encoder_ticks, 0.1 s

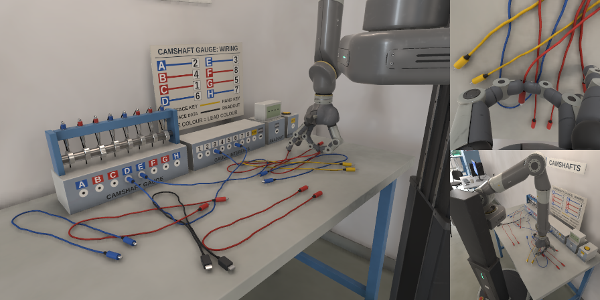R joints 73 56 1 123 -34 1 -9, 175 -372 886, 0 0 -100, 86 -51 0, 0, tips 0 -14 158, 30 109 169, 0 7 159, -30 109 169. Torso joints 986. Base. Camera 230 698 1255, 25 -91 -33, -97 -25 -4
2884,2686,2055,3448,1656,2059,1949,0,0,-14,158,30,109,169,0,7,159,-30,109,169,986,0,0,2048

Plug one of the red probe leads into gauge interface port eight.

2889,2677,2060,3453,1654,2067,1945,0,0,-11,156,30,101,174,0,3,157,-30,101,173,986,0,0,2048
